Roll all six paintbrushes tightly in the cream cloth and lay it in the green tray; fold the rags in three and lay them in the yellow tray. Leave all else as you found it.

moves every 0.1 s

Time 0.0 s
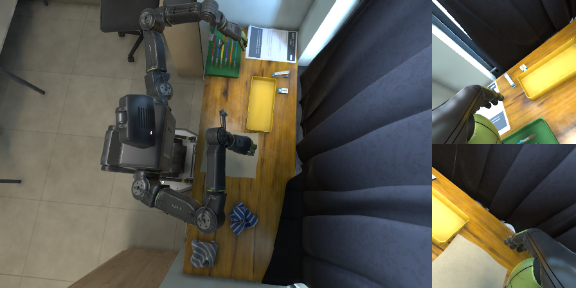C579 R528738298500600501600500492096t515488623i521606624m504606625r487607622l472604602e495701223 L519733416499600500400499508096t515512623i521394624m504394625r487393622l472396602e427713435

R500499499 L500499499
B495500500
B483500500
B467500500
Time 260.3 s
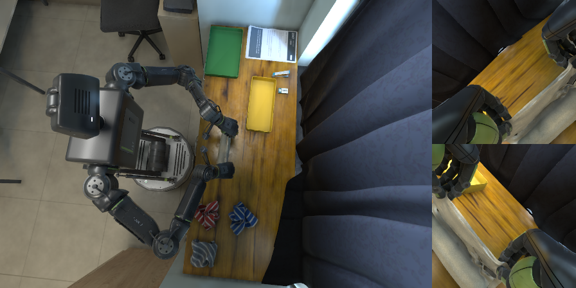C579 R512770274500600502599500517000t515545621i520557625m504554624r487552622l472554609e455709200 L515767316499600496405501531000t516456622i521443625m504447623r487448622l472446609e460749388

hold
hold
R498499500 L498499501
R496499501 L495500501
R493500501500500499500 L492500501
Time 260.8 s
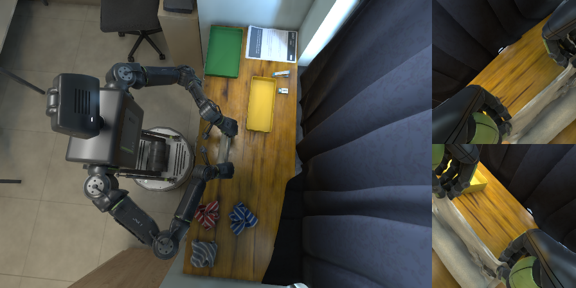C579 R511770274500600502598500517000t515545621i520557625m504554624r487552622l472554609e454709200 L514768316499600496405500531000t516456622i521443625m504447623r487448622l472446609e460749389

R492501501 L490500500
R490501501 L489501500
R489502501 L487503501
R488503501 L486504501
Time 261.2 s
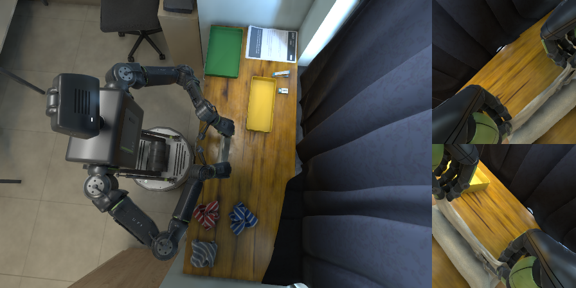C579 R508771274500600502598499517000t515545621i520557625m504554624r487552622l472554609e453710199 L511768316499600496405501531000t516456622i521443625m504447623r487448622l472446609e458750390

R488504501 L486505501
R489504501 L488506502
R489504501 L489506501
R490505501 L489508501
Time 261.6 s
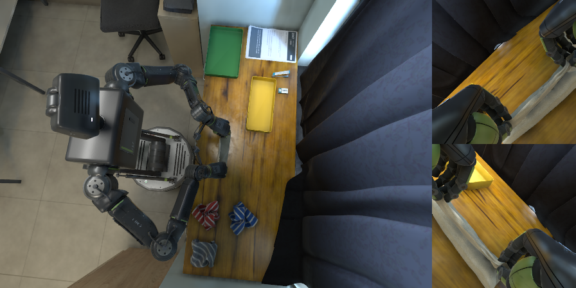C579 R503774274500600502598499517000t515545621i520557625m504554624r487552622l472554609e452712198 L505771316499600496405501531000t516456622i521443625m504447623r487448622l472446609e455752392

R490506501 L489508501
R490506501 L489509501
R490506501 L490510501
R491507500 L491510501
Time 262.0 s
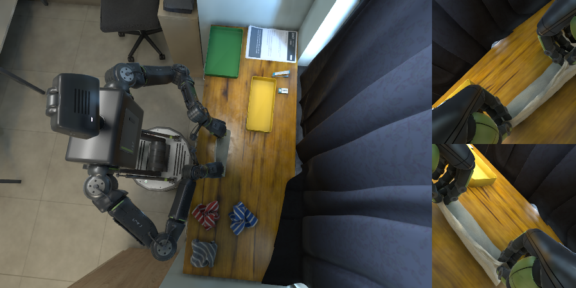C579 R500776275500600502598499517000t515545621i520557625m504554624r487552622l472554609e451714197 L501775316499600496405501531000t516456622i521443625m504447623r487448622l472446609e452755393

R492507500 L492510501
R491508501 L492511501
R492508501501500499500 L492511501
R493507501 L494510500
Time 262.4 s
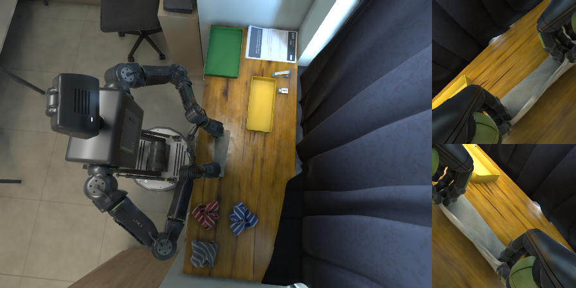C579 R496780275501600503598499517000t515545621i520557625m504554624r487552622l472554609e450716197 L498780317499600496405501531000t516456622i521443625m504447623r487448622l472446609e448757395

R494506500 L495508500
R495505500 L497506500
R497503501 L497504501
R498501501
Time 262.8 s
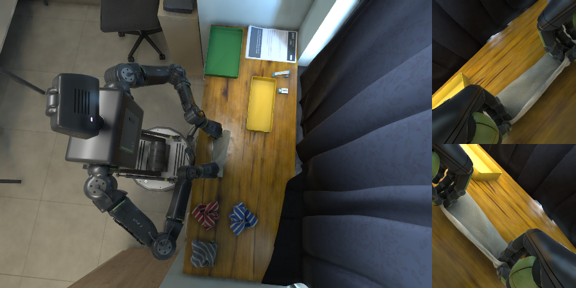C579 R494783275501600503598498517000t515545621i520557625m504554624r487552622l472554609e450718197 L496784317499600496405500531000t516456622i521443625m504447623r487448622l472446609e447758395

hold
hold
hold
hold
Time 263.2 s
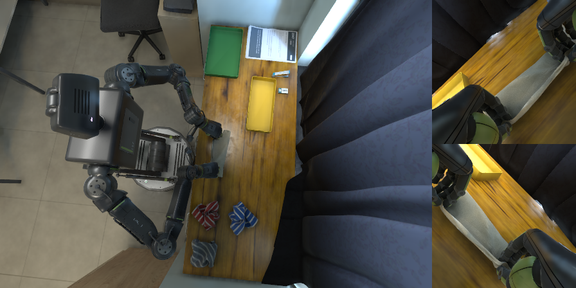C579 R494783275501600503598499517000t515545621i520557625m504554624r487552622l472554609e450718197 L496784317499600496405500531000t516456622i521443625m504447623r487448622l472446609e446758395

hold
hold
hold
R499500500 L499500500
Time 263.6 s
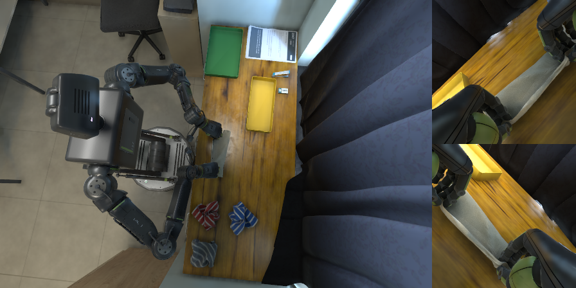C579 R494783275501600503598499517000t515545621i520557625m504554624r487552622l472554609e450718197 L496784317499600496405500531000t516456622i521443625m504447623r487448622l472446609e446758395

L498500500
R498501500 L496501500
R498502500 L496502500
R498502500499500501500 L496502501
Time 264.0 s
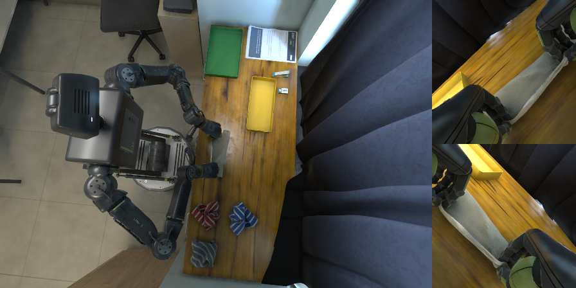C579 R494784275501600503598499517000t515545621i520557625m504554624r487552622l472554609e449719197 L495785317499600496405500531000t516456622i521443625m504447623r487448622l472446609e446759395

R498502500 L496502501
R499502501 L496502500
R499502500 L496502500
R499501500 L496502500
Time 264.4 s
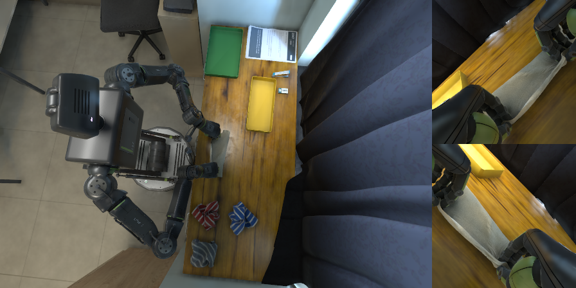C579 R494785275500600502598500517000t515545621i520557625m504554624r487552622l472554609e450719197 L494786317499600496405500531000t516456622i521443625m504447623r487448622l472446609e445759396

R498501500 L497501500500500499500
L498500500
hold
hold
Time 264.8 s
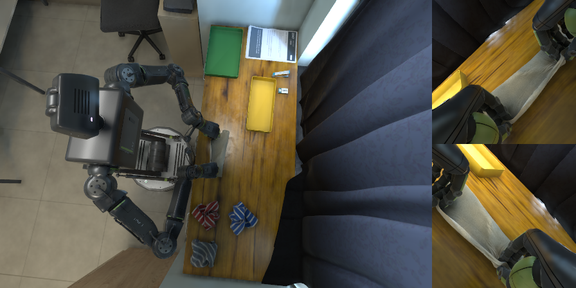C579 R493786275500600502598500517000t515545621i520557625m504554624r487552622l472554609e450720197 L493786317500600496405501531000t516456622i521443625m504447623r487448622l472446609e444759396

R499499500t502511496i500490497 Lt501488495m500501500
R498499500t502510496i500491497 L498499501t501490496i500510497
R497499500t501505498i500493498m500499500r500501500l500501500 L497499501t501494498i500507498m500500501r500498500l500499500
R497499500t500495501i500500499m500504501r500506500l500506500 L496499501t500504500i500500499m500495501r500493500l500494500
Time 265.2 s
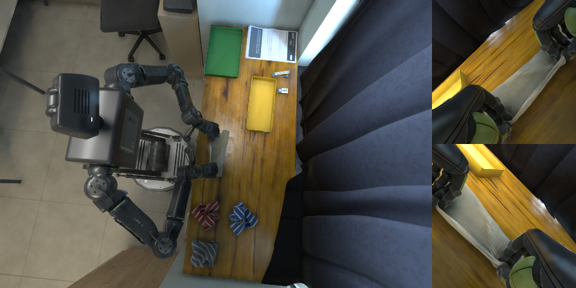C579 R493786275500600502598500517000t516545622i521557625m504554624r487552622l472554609e450720197 L493786317500600496405501531000t516456622i521443625m504446624r487448622l472446609e444759396

R497499499t500489502i500504500m500507501r500508500l500508500 L496499501t499510502i500496500m500493501r500492500l500491500
R497499499t500486502i500506500m500508501r500508500l500508500 L497499501t499513502i500494500m500492501r500491500l500493500
R496499500501500500500t500488502i500507501m500506501r500507500l500507500 L497499501t500511502i500493501m500493501r500493500l500493500
Ri500505500m500505500r500506500l501506500 L497499501499500501500t500507501i500494501m500495501r500494500l500494500
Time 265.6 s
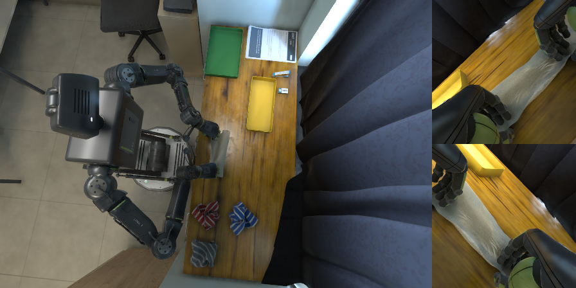C579 R492786275500600502598500517013t515533624i521561625m504562625r487561622l472563609e449720196 L492786317500600496405501531013t515467624i521439625m504439625r487439622l472438609e443760397

R497499500i500503500m500503500 L497499501i500497500m500497500
Rl500502500 L498499501500500500500
L498499501
hold
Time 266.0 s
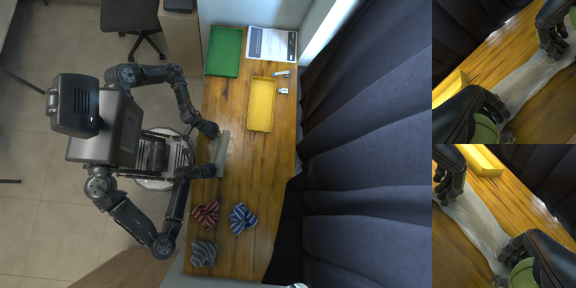C579 R491786275500600503598500517022t515529625i521565625m504565625r487566622l473567609e449720196 L491786318499600495405501531021t515471625i521435625m504435625r487434622l472432609e443760397

hold
hold
R498495500t500499500i500501500m500501500r500501500l500502500 L498496500t500502500i500498500m500499500r500499500l500499500
R497491500t500496500i500504500m500504500r500504500l500504500 L497492501t500504500i500496500m500496500r500496500l500496500
R497487499 L497487501e506495501
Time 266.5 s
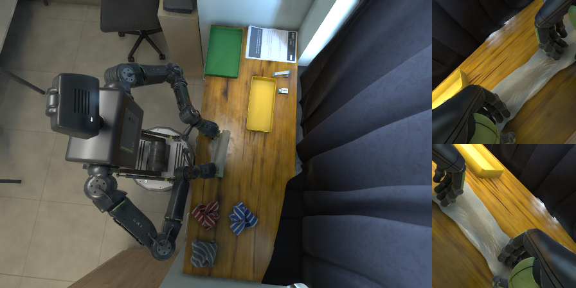C579 R491784275500600503598499517024t515527625i521566625m504567625r487567622l472569609e448719196 L490785318499600495405501531024t515473625i521433625m504434625r487433622l472431609e443759397

R498485497t500495500i500504500m500504500r500504500l500504500 L497485502t500505500i500495500m500495500r500495500l501495500e507494501
R501483492499500499500 L500484501t500504500m500496500r500496500l501496500e508494499
R504482488t500497500i500503500m500503500r500503500l500503500 L503484501t500505500i500495500m500495500r500496500l500495500
R507482485499500500500 L506484501t500505500i500496500m500495500r500496500l500496500
